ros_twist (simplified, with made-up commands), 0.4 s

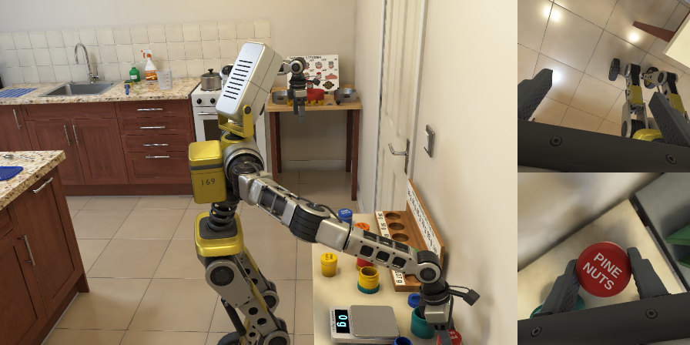R 479 -661 68, 29 -19 -94, -55 -84 0, 53. L 333 362 351, 0 0 -100, 0 -100 0, 110. Base. Camera -52 -1447 920, 10 91 -41, 99 -14 -6

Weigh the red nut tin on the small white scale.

right_twist: {linear: {x: -0.098, y: 0.098, z: 0.122}, angular: {x: -0.01, y: 0.00, z: -0.56}}
right_gripper: {position: 0.043}
left_twist: {linear: {x: 0.000, y: 0.000, z: 0.000}, angular: {x: 0.00, y: 0.00, z: 0.00}}
left_gripper: {position: 0.110}
cmd_vel: {linear: {x: 0.000, y: 0.000}, angular: {z: 0.000}}
